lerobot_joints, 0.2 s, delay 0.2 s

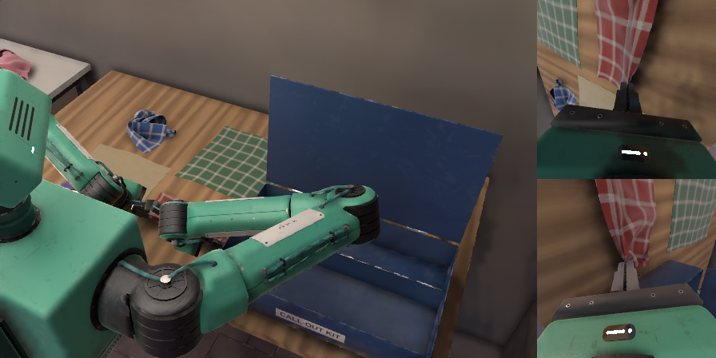R joints 83 30 -110 136 -143 90 23, 438 -82 46, 55 1 -84, 84 0 55, 3. L joints 87 33 -115 137 37 -86 23, 439 113 43, 54 1 -84, -84 0 -54, 2. Torso joints 596. Base. Camera -251 -568 1041, 65 30 -69, 43 -90 1
{"right_j1.pos": 83.2, "right_j2.pos": 29.5, "right_j3.pos": -110.2, "right_j4.pos": 135.7, "right_j5.pos": -142.8, "right_j6.pos": 90.0, "right_j7.pos": 22.7, "right_grip.pos": 3, "left_j1.pos": 86.9, "left_j2.pos": 33.4, "left_j3.pos": -114.7, "left_j4.pos": 137.4, "left_j5.pos": 37.2, "left_j6.pos": -86.4, "left_j7.pos": 23.0, "left_grip.pos": 2, "t1.pos": 596.3, "forward.pos": 0.0, "left.pos": 0.0, "turn_left.pos": 0.0}

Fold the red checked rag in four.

{"right_j1.pos": 80.2, "right_j2.pos": 26.5, "right_j3.pos": -115.3, "right_j4.pos": 137.9, "right_j5.pos": -152.5, "right_j6.pos": 95.7, "right_j7.pos": 28.9, "right_grip.pos": 4, "left_j1.pos": 83.5, "left_j2.pos": 30.6, "left_j3.pos": -119.5, "left_j4.pos": 139.7, "left_j5.pos": 26.9, "left_j6.pos": -92.1, "left_j7.pos": 29.1, "left_grip.pos": 4, "t1.pos": 594.9, "forward.pos": 0.0, "left.pos": -0.1, "turn_left.pos": 0.0}
